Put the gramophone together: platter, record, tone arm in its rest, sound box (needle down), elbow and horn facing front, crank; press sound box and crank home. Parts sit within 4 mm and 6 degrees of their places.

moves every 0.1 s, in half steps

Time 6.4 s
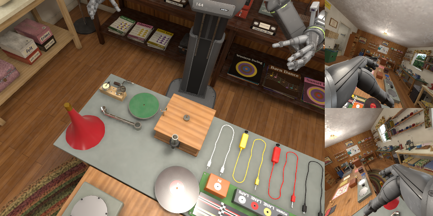C559 R449619429530541414406499466081t513490603i518589604m503590605r489590602l476588586e454647536 L595609368407535486496528596081t513510603i518411604m503411605r489410602l476412586e666660433

R502526499504500494500t500501500i500499500m500499500r500499500l500499500
R501556496510502488500t500506501i500494501m500493500r500493500l500495503
R492590488518504479500t500511501i500488501m500488500r500488500l500492504
R481610481524506472500t500515501i500486501m500488500r500488500
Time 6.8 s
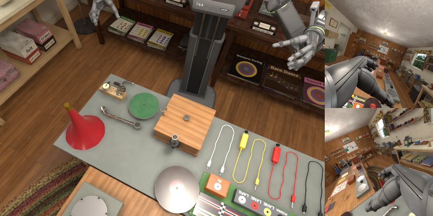C559 R449628428532544416406507467070t513498604i518580606m503581605r490581602l476582589e455648536 L595609368407535486496528596081t513510603i518411604m503411605r489410602l476412586e666660433

R472620476528510466500t500513500i500488500m500488500r500488500l501493503
R467622474530512466500t500512500i500489500m500488500r500488500l501492502e481472490
R469620477532516465500t500512500i500489500m500488500r500488500l500488502
R472618480532518465500t500513500i500488500m500488500r500488500l500486501
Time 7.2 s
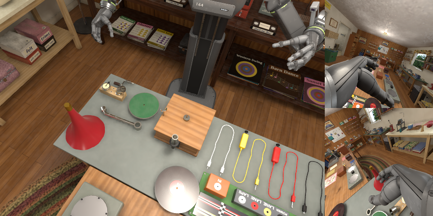C559 R444647423536550422407529476040t513513605i518565606m503566605r490566602l477570592e453646535 L595609368407535486496528596081t513510603i518411604m503411605r489410602l476412586e666660433

R480616486530520466500t500511500i500488500m500488500r500488500l500488500
R488614490528520466500t500508500i500494500m500495500r500495500l500490500
R496616495528522466500t500503500i500496500m500495500r500495500l500496500
R504618499528524466500t500502499i500496499r500498500l500497500
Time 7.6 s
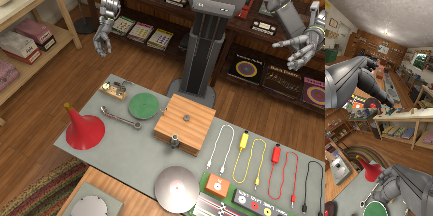C559 R442664421538555425412546489023t513522605i518557606m503558605r490558602l477559592e450642532 L595609368407535486496529596081t513510603i518411604m503411605r489410602l476412586e666660433

R514618503526526467500t501513496i500491497m500494498
R522618507525528468500t500503499i500498499m500499499
R530620513524528466500t500498501i500503501m500501500
R538620516522528467500m500502501
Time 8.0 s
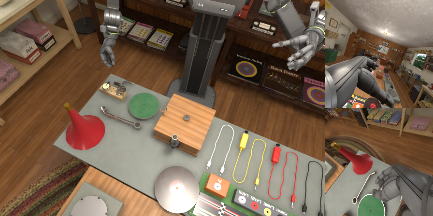C559 R445685422537558428423563511017t513525604i518554605m503556605r490556602l477558592e448642527 L595609368407535486496528596081t513510603i518411604m503411605r489410602l476412586e666659433

R547622519521528465500
R554620519519530465500 L501498504
R561620521519530465500
R563620522518532466500
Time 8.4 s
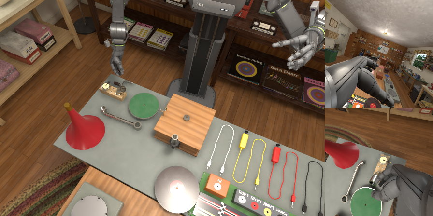C559 R453704425537559428440574530020t513523605i518556606m503556605r490556602l477558592e452652525 L595609368407535486496528596081t513510603i518411604m503411605r489410602l476412586e666659433

R568618523518532466500
R569616522516532467500e554578491
R570610517516532467500
R567602514514530467500
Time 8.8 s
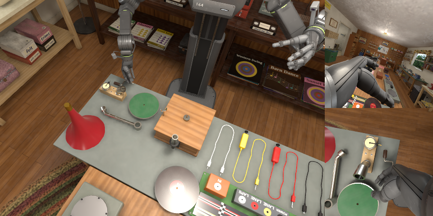C559 R463722428535558427460580545020t513523605i518556606m503556605r490556602l477558592e460664523 L595609368407535486496528596081t513510603i518411604m503411605r489410602l476412586e666659433

R555584506511526471500
R542566500508522476500
R527540497
hold
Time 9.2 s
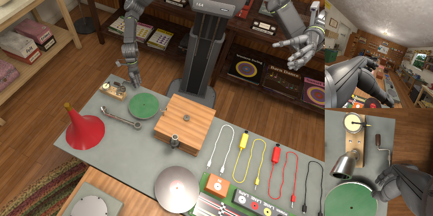C559 R469732428534557426475582552020t513523605i518556606m503556605r490556602l477558592e466671521 L595609368407535486496528596081t513510603i518411604m503411605r489410602l476412586e666659433

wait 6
R499498503
hold
hold
hold
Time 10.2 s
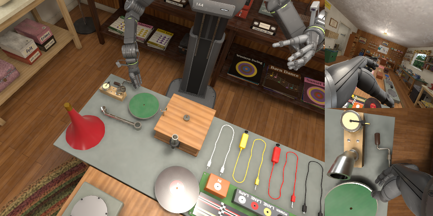C559 R470732428534558425476582552020t513523605i518556606m503556605r490556602l477558592e467672521 L595609368407535486496528596081t513510603i518411604m503411605r489410602l476412586e666659433

R504516494
R507534485
R513542472
R517538464
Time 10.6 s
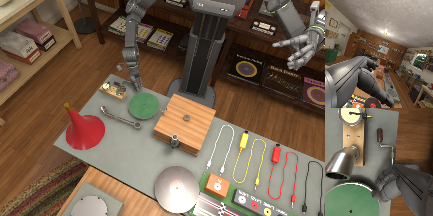C559 R471737425534557425477582552020t513523605i518556606m503556605r490556602l477558592e468674518 L595609368407535486496528596081t513510603i518411604m503411605r489410602l476412586e666659433

R518524462
R518512462
R517504464
R516500467
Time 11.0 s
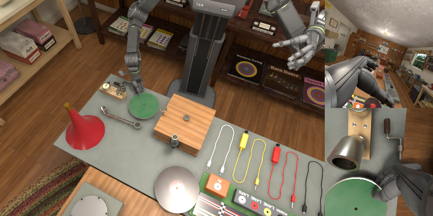C559 R474740419534557426476582552020t513523605i518556606m503556605r490556602l477558592e471677512 L595609368407535486496528596081t513510603i518411604m503411605r489410602l476412586e666659433

R511500477
R506498487
hold
hold
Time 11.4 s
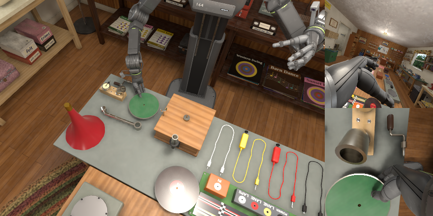C559 R475740416534558426476582553020t513523605i518556606m503556605r490556602l477558592e472678509 L595609368407535486496528596081t513510603i518411604m503411605r489410602l476412586e666659433

hold
Rt500504500i500496500m500497500r500497500l500497500
Rt500506500i500494500m500495500r500495500l500495500
Ri500494500m500495500r500494500l500495500
Rt500505500i500500499m500495500r500494500l500494500
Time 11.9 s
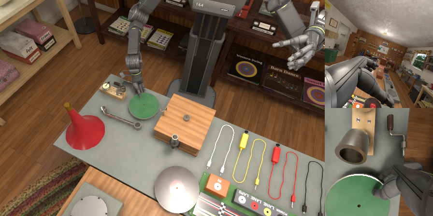C559 R475740416534558426476582553012t513527605i518552606m503552605r489553603l477554592e472678509 L595609368407535486496528596081t513510603i518411604m503411605r489410602l476412586e666659433

Rt500500499m500495500r500499500l500494500
Rm500497500r500500499l500494500
Rt502520492i499487496m500495497r501495498
Rt505537479i499477491m501491494r501493497
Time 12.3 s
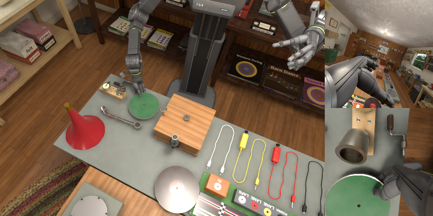C559 R475740416534558425476582552009t513529604i517551604m503550606r489552602l476547592e472678509 L595609368407535486496528596081t513510603i518411604m503411605r489410602l476412586e666659433

R501498502497500499500t508545467i499472486m501486491r501492497
R499496503492502496500m501486492r501492497
R499492504485502493500t508542468l501498499
R498488505474500488500t507541469l502496499
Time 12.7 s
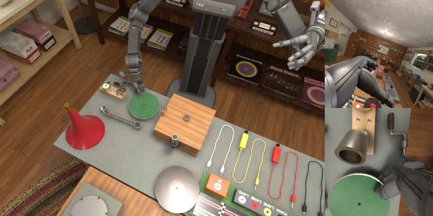C559 R475739416535553422478585548004t514533603i517549605m506549605r490550602l476547592e472678511 L595609368407534486496528596081t513510603i518411604m503411605r489410602l476412586e666659433

R498482505467500484500r500492497
R498472505462500484500m498486492l502497499
R498460505462500484500e506494547
R498446505460500484500i499473485l501500500e504492547
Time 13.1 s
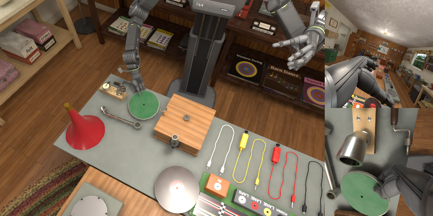C559 R475734416539534414486594531002t514534603i517549605m504548604r490547601l478544591e472677518 L595609368407535486496528596081t513510603i518411604m503411605r489410602l476412586e666659433

R499436504460500483500
R498428505460502483500
R499424504460502483500m500488495r500498500
R499426503465500485500
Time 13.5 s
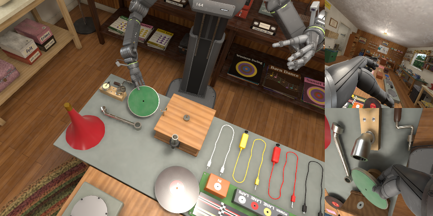C559 R475723417540512409495599511003t516533603i517549604m504547604r490544600l478545591e472675525 L595609368407535486496528596081t513510603i518411604m503411605r489410602l476412586e666659433

R501434502470500487500
R501454502
R501474502487500494500
hold
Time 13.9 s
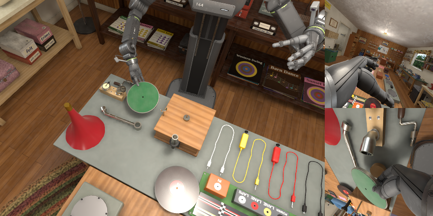C559 R475716417541501409499600501003t516533603i517549604m504547604r490544601l478545591e472674528 L595609368407535486496528596081t513510603i518411604m503411605r489410602l476412586e666659433

R501494502
hold
Rt503541468i499473484l499501500
hold
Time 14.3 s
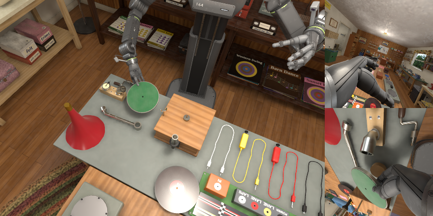C559 R475716417541501409500600501003t515533603i517549604m504547604r490544601l477545591e472674528 L595609368407535486496528596081t513510603i518411604m503411605r489410602l476412586e666659433

hold
hold
R503498503
hold
hold
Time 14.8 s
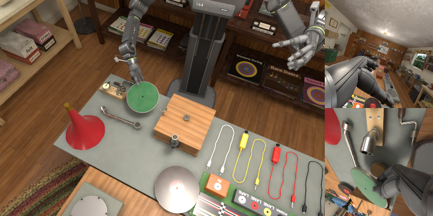C559 R475716417541501409500600501003t515533603i517549604m504547604r490544601l477546591e472674528 L595609368407535486496528596081t513510603i518411604m503411605r489410602l476412586e666659433

R503496501
hold
hold
hold
R502468499t502541468m501489494l501499500
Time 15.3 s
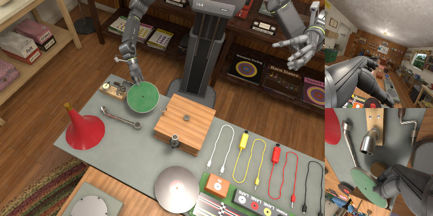C559 R475716417541501409500600501003t515533603i517549604m504547604r490544601l477546591e472674528 L595609368407535486496528596081t513510603i518411604m503411605r489410602l476412586e666659433

R505436496
R510398488
R518376479
R529368468e473486478
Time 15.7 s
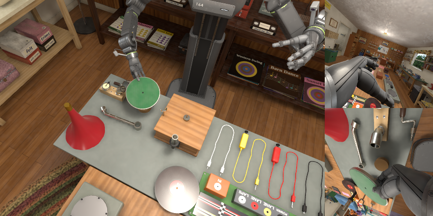C559 R476704415541501409500600501003t514533603i518548604m505548604r489545601l478545591e469670529 L595609368407535486496528596081t513510603i518411604m503411605r489410602l476412586e666659433

R540368456
R555376446502502499500
R569386437506506498500
R584400432508508499500
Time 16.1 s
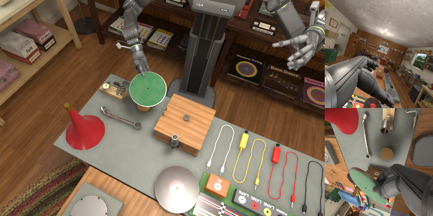C559 R485683406539503408500600504003t514533603i518548604m506548604r489546601l478545591e465670521 L595609368407535486496528596081t513510603i518411604m503411605r489410602l476412586e666660433

R596416430510510499500
R609434431509508501500e524526370
R619454434507506502500e520512372
R625476440502502506500e532514387
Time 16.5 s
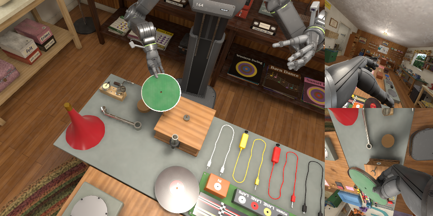C559 R501674395535509407500600510003t514533603i518548604m506548604r489546601l478545591e468674501 L595609368407535486496528596081t513510603i518411604m503411605r489410602l476412586e666659433

R629500445496498508500e548522404
R628528454489492510500
R623552464482486515500
R608578476476482517500
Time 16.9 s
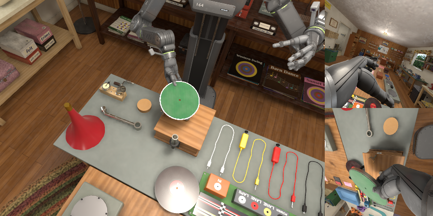C559 R521678387538507408493600505003t514533603i518548604m506548604r489546601l478545591e476678488 L595609368407535486496528596081t513510603i518411604m503411605r489410602l476412586e667659433

R588600485473478518500
R559606494474480516500
R532598501479484512500
R515570505486488507500
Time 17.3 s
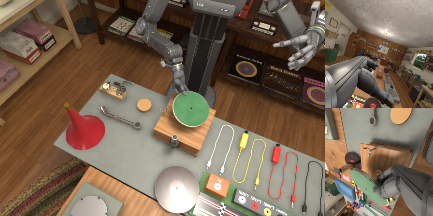C559 R531692385546500411485598492003t514532603i518548604m506548604r489546601l478545591e483683491 L595609368407534486496528596081t513510603i518411604m503411605r489410602l476412586e667659433

hold
R500518506
hold
R497500503497500499500
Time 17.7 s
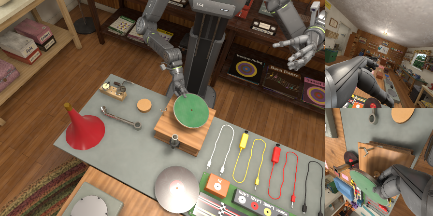C559 R531696385549499413484598489003t514532603i518548604m506548604r489546601l478545591e483683493 L595609368407534486496528596081t513510603i518411604m503411605r489410602l476412586e667659433

hold
hold
hold
hold
R499498504496500499500
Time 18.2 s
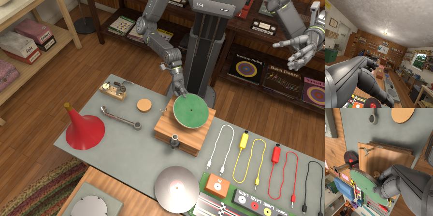C559 R531696385548498412484598489003t514532603i518548604m506548604r489546601l478545591e483683493 L595609368407534486496528596081t513510603i518411604m503411605r489410602l476412586e667659433

R499500504497500499500
R495516504501504496500
R491532505505506490500
R489548506506508487500
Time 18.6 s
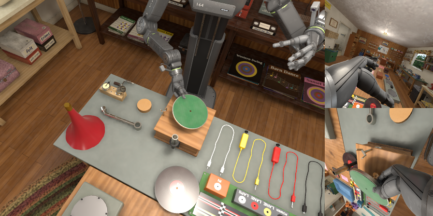C559 R530699385547498412486599491003t514532603i518548604m506548604r489546601l478545591e484684494 L595609368407534486496528596081t513510603i518411604m503411605r489410602l476412586e667659433

R489552506508508487500
R491546505
R495536504
R497528503
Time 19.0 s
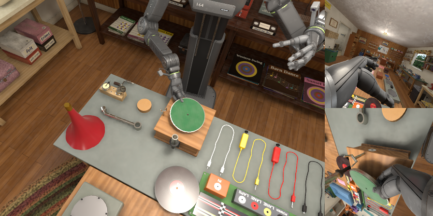C559 R529706386544500410490599495003t514532603i518548604m506549604r489546601l478545591e485685495 L595609368407534486496528596081t513510603i518411604m503411605r489410602l476412586e666659433

R499522503
Rt502542468i498474485m498488495r501497499l500501500
hold
R501502502m499490496
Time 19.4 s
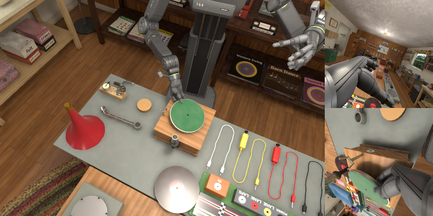C559 R529709386544499410491599495003t512532603i518548604m502548605r490547602l478545591e486685496 L595609368407534486496528596081t513510603i518411604m503411605r489410602l476412586e666659433

Rm501491497
hold
hold
R500500500510500503500t502535478i498480490m501493497r500497499l500499500
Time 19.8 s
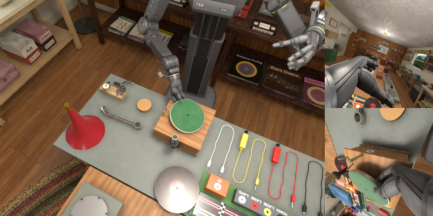C559 R529709386544500410491599495003t512533603i518548604m503548605r490547602l478545591e486685496 L595609368407534486496528596081t513510603i518411604m503411605r489410602l476412586e666659433

R502500499519502506500t499513495i500493497m500498499r500499500
R502502499531502510500t500499500i500501500m500501500r500501500l500501500
R504504499541504513500t499499500l500502500
R503504497545504514500t499498500i499501500m500502500r500502500l500503500
